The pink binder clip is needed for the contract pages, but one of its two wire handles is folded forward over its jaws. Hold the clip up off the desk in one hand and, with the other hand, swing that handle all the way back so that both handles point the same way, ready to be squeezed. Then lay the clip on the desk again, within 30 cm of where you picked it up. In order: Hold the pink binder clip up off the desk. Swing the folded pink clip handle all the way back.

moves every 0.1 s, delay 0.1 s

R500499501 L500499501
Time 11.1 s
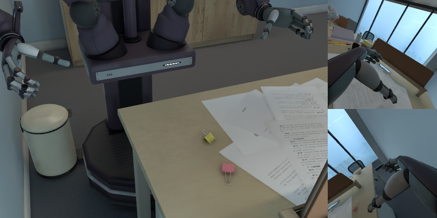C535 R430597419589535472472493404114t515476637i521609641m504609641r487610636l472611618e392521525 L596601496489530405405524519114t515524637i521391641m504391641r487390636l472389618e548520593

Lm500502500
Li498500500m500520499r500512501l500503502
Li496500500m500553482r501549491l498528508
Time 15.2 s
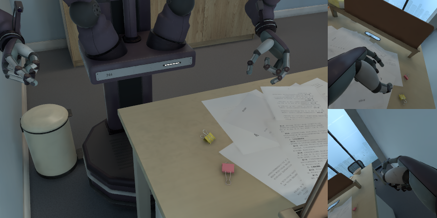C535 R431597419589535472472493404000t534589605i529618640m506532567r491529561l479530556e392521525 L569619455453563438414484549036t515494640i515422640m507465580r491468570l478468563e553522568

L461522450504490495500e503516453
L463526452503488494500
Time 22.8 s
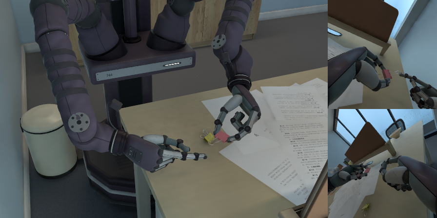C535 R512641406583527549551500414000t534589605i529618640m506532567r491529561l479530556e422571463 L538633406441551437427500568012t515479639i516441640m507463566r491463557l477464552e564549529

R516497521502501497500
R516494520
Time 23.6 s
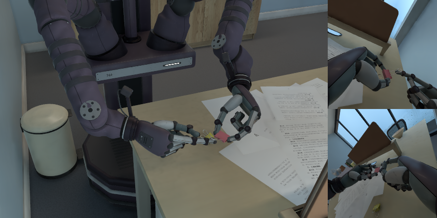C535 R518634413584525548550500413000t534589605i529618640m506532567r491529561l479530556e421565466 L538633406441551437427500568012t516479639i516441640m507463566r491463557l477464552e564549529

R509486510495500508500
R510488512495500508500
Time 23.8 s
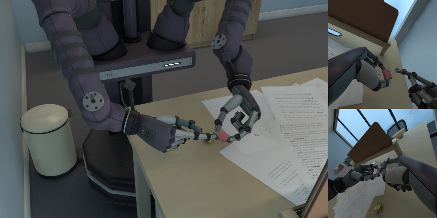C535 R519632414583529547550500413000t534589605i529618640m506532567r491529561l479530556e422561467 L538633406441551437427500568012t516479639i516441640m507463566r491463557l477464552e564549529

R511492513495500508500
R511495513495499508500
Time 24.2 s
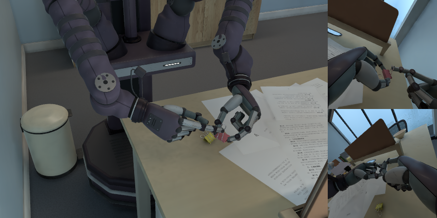C535 R523630418580539546550500413000t534589605i529618640m506532567r491529561l479530556e424554471 L538633406441551437427500568012t516479639i516441640m507463566r491463557l477464552e564549529

R508506509497500506500
R505507507
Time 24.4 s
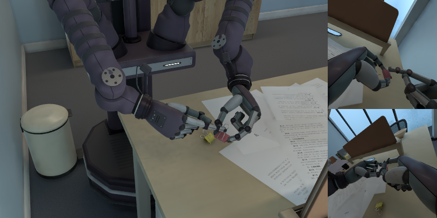C535 R525631420578544545550500413000t534589605i529618640m506532567r491529561l479530556e425552473 L538633406441551437427500568012t516479639i516441640m507463566r491463557l477464552e564549529

R503507505
R502505504
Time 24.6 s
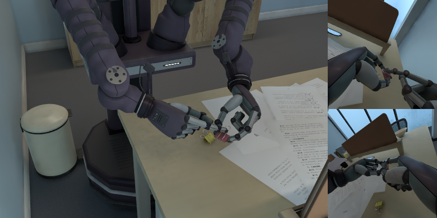C535 R525632421577546544550500413000t534589605i529618640m506532567r491529561l479530556e426552473 L538633406441551437427500568012t516479639i516441640m507463566r491463557l477464552e564549529

hold
hold
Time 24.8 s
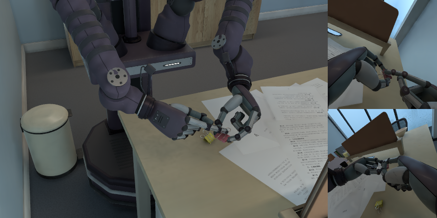C535 R526633421577546544550500413000t534589605i530618640m506532567r491529561l479530556e426552473 L538633406441551437427500568012t516479639i516441640m507463566r491463557l477464552e564549529

R500500501 L499499500
hold
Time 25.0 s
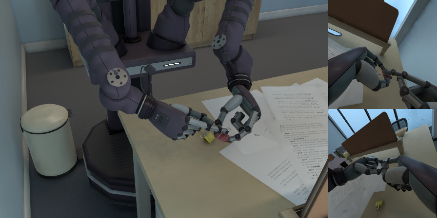C535 R526633421577546544550500413000t534589605i530618640m506532567r491529561l479530556e426552473 L538633406441551437427500568012t515479639i516441640m507463566r491463557l477464552e564549529

hold
hold
Ri499499500
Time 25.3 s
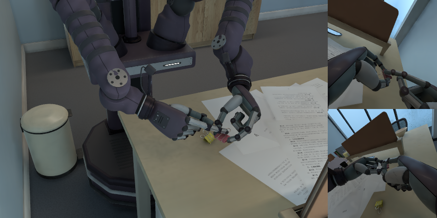C535 R526633421577546544550500413000t534589605i530618640m506532567r491529561l479530556e426552472 L538634406441551437427500568012t515479639i516441640m507463566r491463557l477464552e563549529

hold
R501500502 Lt502488497i500511496r500500501
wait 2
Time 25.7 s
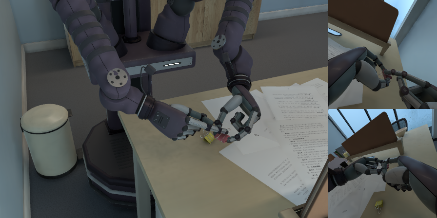C535 R526633421577546544550500413000t534589605i530618640m506532567r491529561l479530556e426552472 L538634406441551437427500568012t515479639i515441640m507463566r491463557l477464552e563549529

Ri499498500
hold
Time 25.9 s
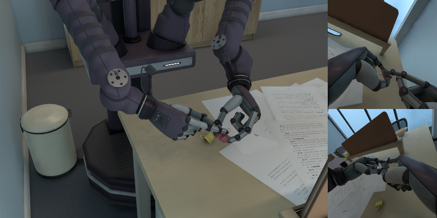C535 R526634422577546544550500413000t534589605i530618640m506532567r491529561l479530556e426552472 L538634406441551437427500568012t516479639i514441640m507463566r491463558l477464552e563549529

hold
R495494497i499497501
R490488492i500499501 L500499501
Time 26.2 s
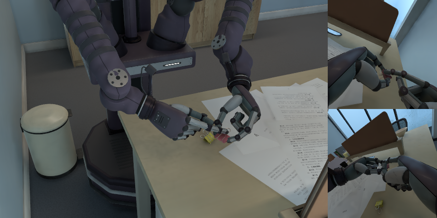C535 R526634422577546544550500413000t534589605i529618639m506532567r491529561l479530556e426552472 L538634406441551437427500568012t516479639i514441640m507463566r491463558l477464552e563549529

R482483483i500499501 L500501501501498499500
R476481477 L501503502502495499500
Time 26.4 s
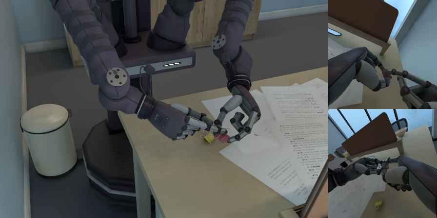C535 R525632421577546544550500413000t534589605i529616640m506532567r491529561l479530556e426552473 L538633406441551437427500568012t516479639i514441640m507463566r491463558l477464552e563549528

R468483472i500501500 L501506501503491498500
R461486470e494502499 L502509501504487498500
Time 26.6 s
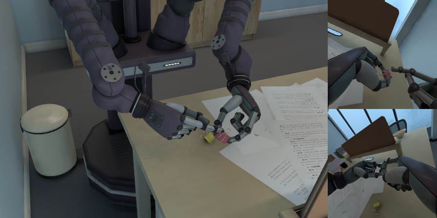C535 R521629417577546544550500413000t534589605i529617640m506532567r491529561l479530556e425551473 L538634406443552437426500567012t516479639i514441640m507463566r491463558l477464552e562548528

R454489476 L502512501506484497500t500486498i503513496
R449490484 L502515502507481496500
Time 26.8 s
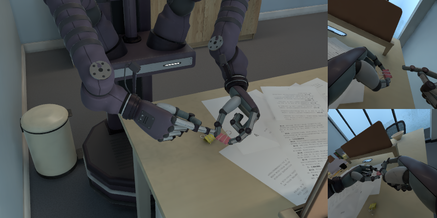C535 R515627412577546544550500413000t534589605i529618640m506532567r491529561l479530556e424551473 L538636406448554434421499562012t517479639i514441640m507463566r491463558l477464552e558547526

R445490494 L502517502508479496500t500484497i503516495
R446490501 L502519501508478496500t500481495i502519492
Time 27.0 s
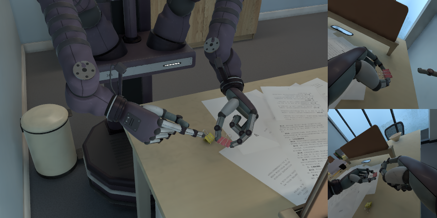C535 R507625408577546544550500413000t534589605i529618640m506532567r491529561l479530556e421551474 L539638406456557431415498553012t516478639i515441640m507463566r491463558l477464552e552545523

R454491505 L503522501508478496500t501478494i502521491
R465493506 L503525500508479496500t502476493i503524489
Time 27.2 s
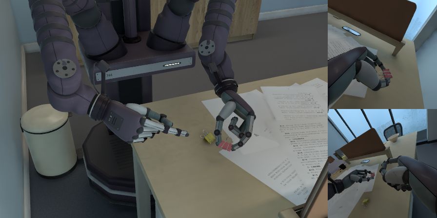C535 R497624408577546544550500413000t534589605i529618640m506532567r491529561l479530556e417549475 L540642406466561429409498542011t516478639i515441640m507463566r491463558l477464552e546545520

R480495504 L502530501508481496500t502473492i504526488
L502532501507483497500
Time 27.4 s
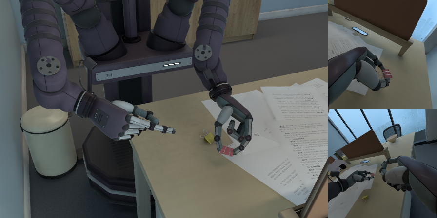C535 R490622409577546544550500413000t534589605i529618640m506532567r491529561l479530556e413547477 L542647406479566428404499527010t515478639i515442640m507463566r491463558l477464552e539548514

L501530501505488498500t501480495i502519492r500500499
L501526501503492499500t501489497i501511496m500499499l500500499
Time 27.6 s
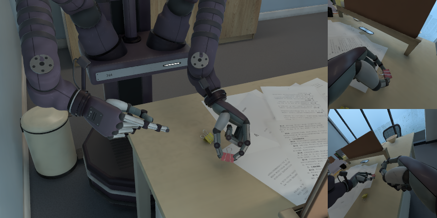C535 R488622409577546544550500413000t534589605i529618640m506532567r491529561l479530556e412547477 L542651406485569429402499520010t515477639i516442640m507463566r491463558l477464552e538550512

R500499501 L500518501t502489498
L500511501i501511496
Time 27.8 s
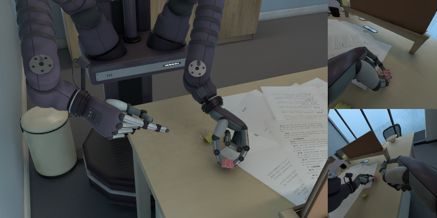C535 R488622409577546544550500413000t534589605i529618640m506532567r491529561l479530556e412547477 L543657406490570430401500514011t515478639i515441640m507462565r491463557l477464552e536554509

hold
hold
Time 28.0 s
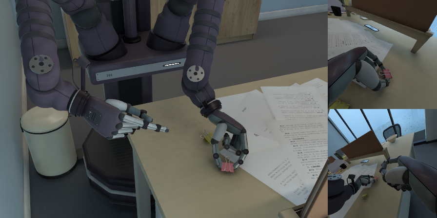C535 R488622409577546544550500413000t534589605i529618640m506532567r491529561l479530556e412547477 L543659406491570430401500513012t515479639i515441640m507462565r491463557l477464551e536556508

Lt501485496i502514495m500501501r500500501l500500501
Lt501482496i502516494
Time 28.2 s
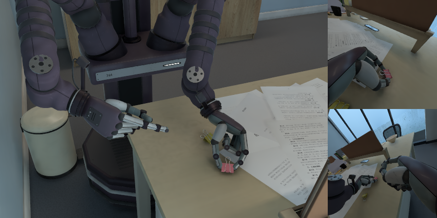C535 R488622409577546544550500413000t534589605i529618640m506532567r491529561l479530556e412547477 L543659406491571430401500513012t516479639i515441640m507462565r491463557l477464551e536556508

Lt501479494i502519492
Lt501477494i502522491
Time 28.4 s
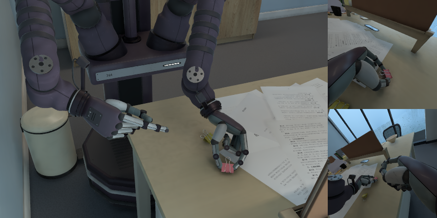C535 R488622409577546544550500413000t534589605i529618640m506532567r491529561l479530556e412547477 L543659406491571430401500513012t516479639i516441640m507463565r491463558l477464552e536556508

Lt501474492i503524489
Lt501473492i504526488
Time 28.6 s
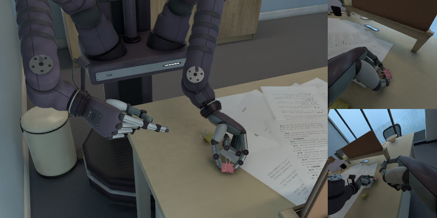C535 R488622409577546544550500413000t534589605i529618640m506532567r491529561l479530556e412547477 L543659406491571430401500513011t516478639i514441640m507463566r491463558l477464552e536556508

hold
hold
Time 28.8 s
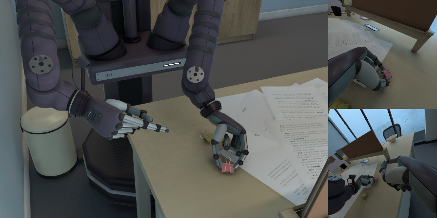C535 R488622409577546544550500413000t534589605i529618640m506532567r491529561l479530556e412547477 L543659406491571430401500513011t516478639i514441640m507463566r491463558l477464552e536556508

L500500501502500499500t501486497i503513495
L500499500504500499500t500500499i501500500
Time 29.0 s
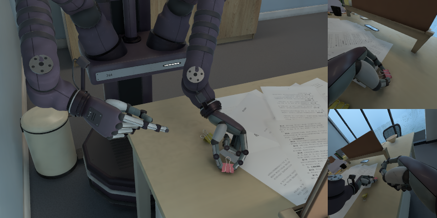C535 R488622409577546544550500413000t534589605i529618640m506532567r491529561l479530556e412547477 L543659406491571430401500513011t516478639i514441640m507463566r491463558l477464552e536556508

Lt500502500i500498500
Lt500504500i500496500
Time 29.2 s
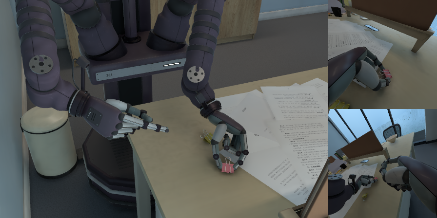C535 R488622409577546544550500413000t534589605i529618640m506532567r491529561l479530556e413547477 L543660406491572431401500513012t517479639i514441640m507463566r491463558l477464552e536556508

Lt500510500i500489500m500501503r500502503l500502502
L500498502t499522500i500474500m500502508r500502506l501503506
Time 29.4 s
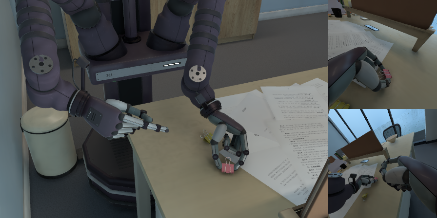C535 R488622409577546544550500413000t534589605i529618640m506532567r491529561l479530556e413547477 L543660406492573432401500513015t516481639i514439640m507463566r491463558l477464552e536556508

L501494503t499519500i501477500m500503509r500502506l501503507
L501489506t499511500i501487500m500501509r500501507l501502507
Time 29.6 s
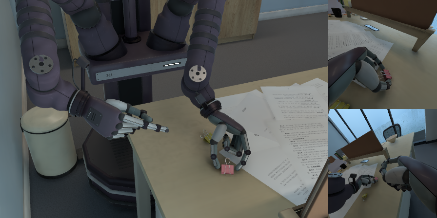C535 R488622409577546544550500413000t534589605i529618640m506532567r491529561l479530556e413547477 L543660406492573432401500513029t516490639i514428640m507464569r491465561l477466554e536556508

L501479509i501498500m500500506r500502506
L501471512t500499500i500501500m500499504r500502505l500501503
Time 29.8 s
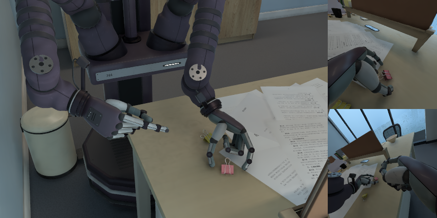C535 R488622409577546544550500413000t534589605i529618640m506532567r491529561l479530556e412547477 L543658406492573432401500513046t515501639i515414640m507466575r491466565l478467559e536555509

L502461514
L503455516i500501500m500500501
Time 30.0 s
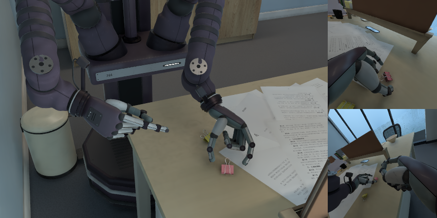C535 R488622409577546545550500413000t534589605i529618640m506532567r491529561l479530556e413547477 L543654408492573432401500513046t515501639i515415640m507465578r491467569l478468561e537551511

L503450517m500500501
L503451517
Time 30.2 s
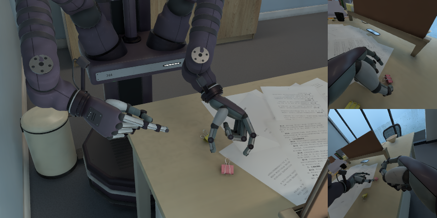C535 R488622409577546545550500413000t534589605i529618640m506532567r491529561l479530556e412547477 L543647410492573432401500513045t515500639i515415640m507465579r491468570l478468562e538546516

L502457514
R501499501 L502467511
